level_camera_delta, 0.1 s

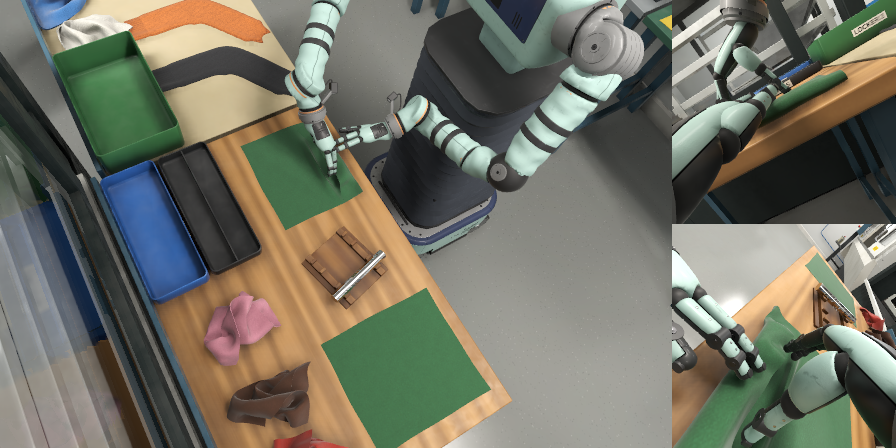R 62 1110 679, 0 100 0, 44 0 -90, 81, tips 12 -11 103, 18 89 104, 3 90 105. L 132 1163 747, -56 83 -1, 69 47 55, 24, tips 47 -88 62, 22 -120 81, 4 -129 86. Base. Camera 1938, 8 91 40, 100 -8 0

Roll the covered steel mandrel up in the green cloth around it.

R501508501t500500500i500500500m500500500 L500507500503500497485t500500500i500500500m495519516 B500500500
